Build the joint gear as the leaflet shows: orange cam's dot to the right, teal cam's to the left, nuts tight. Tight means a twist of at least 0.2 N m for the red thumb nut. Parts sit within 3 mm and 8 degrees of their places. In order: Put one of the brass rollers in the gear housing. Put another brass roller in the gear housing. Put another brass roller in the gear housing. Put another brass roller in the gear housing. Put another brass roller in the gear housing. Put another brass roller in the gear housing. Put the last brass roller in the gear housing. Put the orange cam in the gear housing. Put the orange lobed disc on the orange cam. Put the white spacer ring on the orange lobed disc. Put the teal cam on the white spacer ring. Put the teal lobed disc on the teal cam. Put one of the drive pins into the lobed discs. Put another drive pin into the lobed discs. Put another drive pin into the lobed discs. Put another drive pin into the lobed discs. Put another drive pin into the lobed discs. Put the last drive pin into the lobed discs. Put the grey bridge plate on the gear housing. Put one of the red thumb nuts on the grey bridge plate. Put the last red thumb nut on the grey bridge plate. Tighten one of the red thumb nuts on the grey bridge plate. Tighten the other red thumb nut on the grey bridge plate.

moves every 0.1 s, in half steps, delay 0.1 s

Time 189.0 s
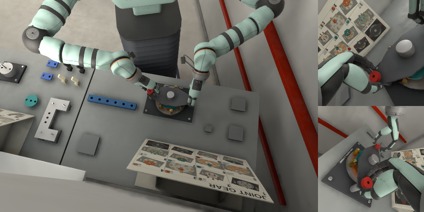C570 R483711346500600500593500462030t513518605i520561606m505560605e391649366 L527711336500600500521500598030t513482605i520440605m506440605e593651399

hold
R513498506 L505498488
R526498509 L509496476
R532496508t500501500 L512496473e492494491
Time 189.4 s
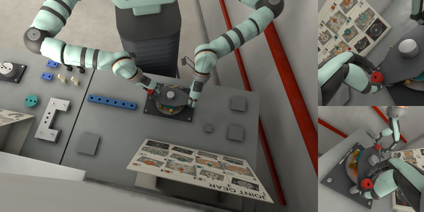C570 R485711345500600500592500462031t513517605i520561606m505560605e392650366 L528711335500600500521500598031t513483605i520440605m506440605e593651399

R522496511 L515498481
R483498530t500507499 L526498522t501492499
R448498545t499507499 L533498561t502492499
R458496525t500502500 L512496546t501497500
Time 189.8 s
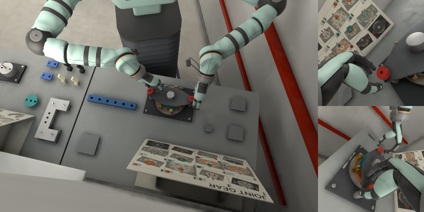C570 R485711350500600500592500462030t513518605i520561606m505560605e394650366 L533711335500600500521500598030t512482604i520440605m506440605e595650401

R488496490 L481494513t500501500
R490500456t500499500 L453498503
R475500436m499499499 L431500511
R463498451 L438498524
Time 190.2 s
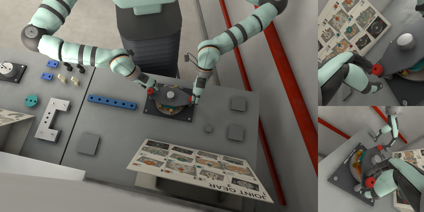C570 R482711346500600500593500463032t513518605i520562606m506564606e389649367 L529711338500600499520501598034t513482604i519433606m505439605e596650402

R468496479m499498499 L460496527i501507499
R519494492i500496499 L481496485i500502500m500507499
R564494491i500498499 L499498442i500499500
R551498504 L517500457i500499500m500501500
